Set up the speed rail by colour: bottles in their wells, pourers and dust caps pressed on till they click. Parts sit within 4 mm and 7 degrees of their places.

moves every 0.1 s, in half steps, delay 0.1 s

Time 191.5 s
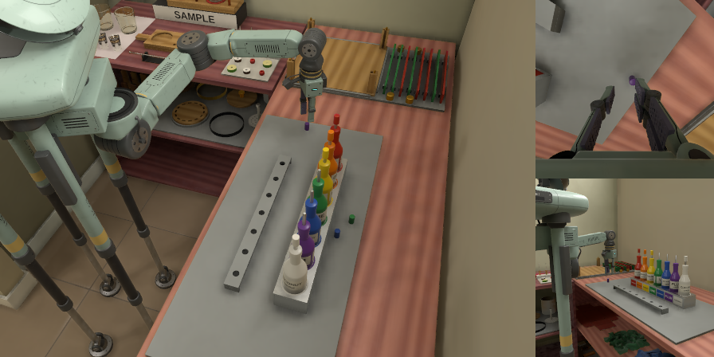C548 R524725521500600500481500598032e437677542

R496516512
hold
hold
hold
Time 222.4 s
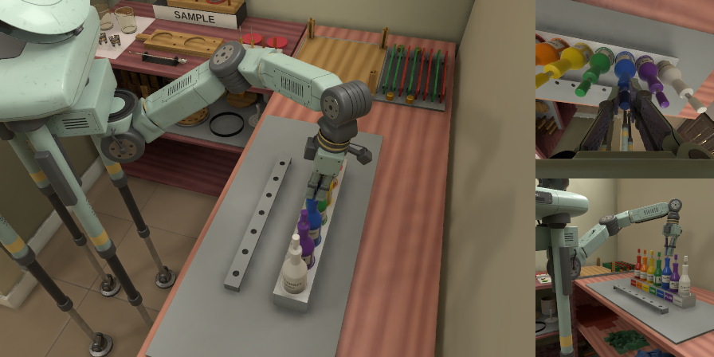C548 R517681402483599503484500401013e474644469

R500516500
R500504500
hold
hold
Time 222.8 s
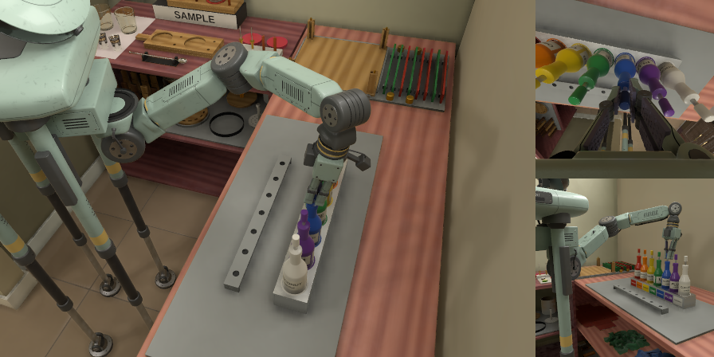C548 R517684402483599503484500401013e474645470

R500498500
R500500500500500500540
R500500500500500500540
R500500500500500500540
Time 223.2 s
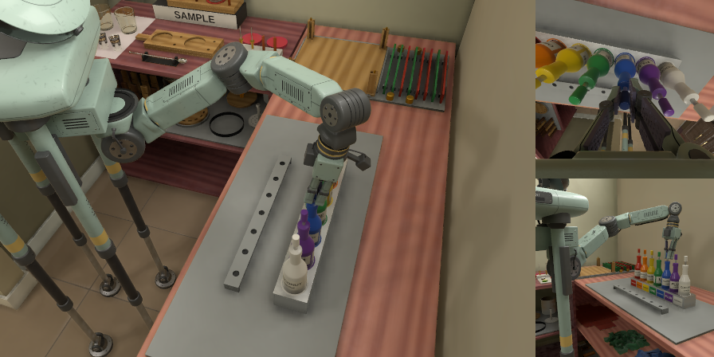C548 R517684402483599503484500401017e474645470

hold
hold
hold
hold
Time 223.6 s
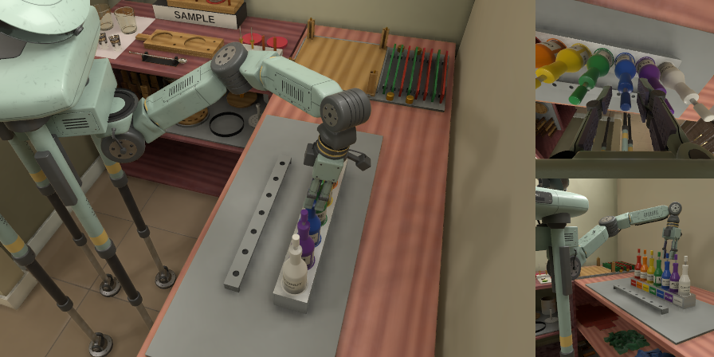C548 R517684402483599503484500401050e474645470

hold
hold
hold
R484486502
R468470507
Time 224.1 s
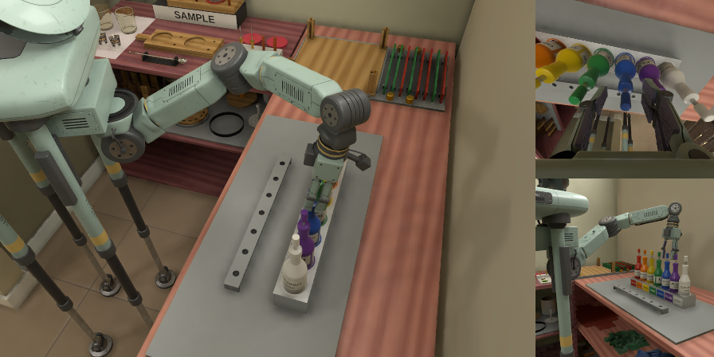C548 R517684402483599503484500401055e473645470

R448458514e487482532
R437456522e487490544
R425458530
R417460535e482490555
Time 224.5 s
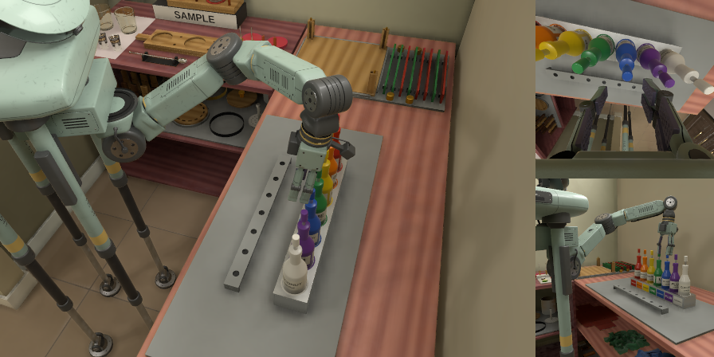C548 R505675405484599503484500401055e470641479

R415464533e486500552
R419472532e484496551
R425480530
R433484526
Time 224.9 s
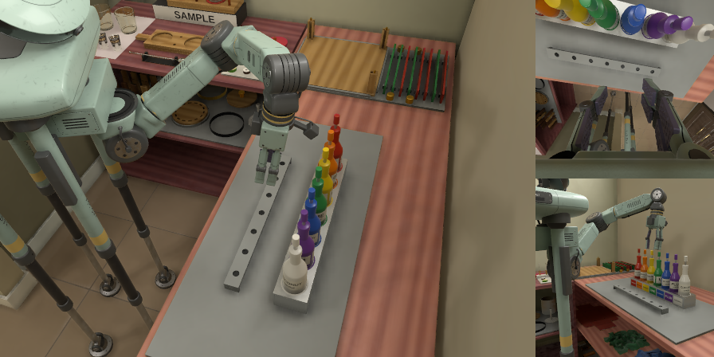C548 R487668412484599503484500401055e465639491

R449490520
R464494513
R482498507
hold
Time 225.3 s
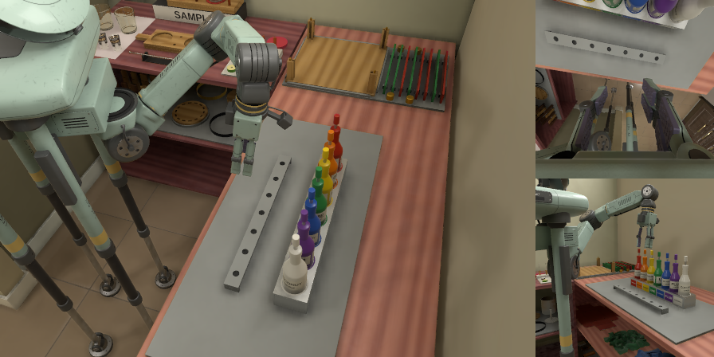C548 R477666416484599503484500401055e462637495

hold
hold
hold
hold
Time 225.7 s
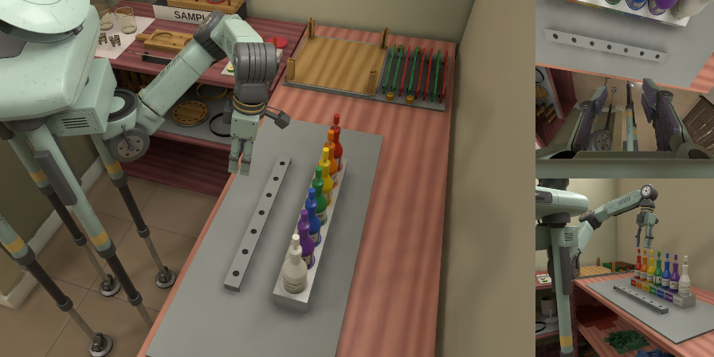C548 R477666416483599503484500401055e462638495

hold
hold
hold
hold
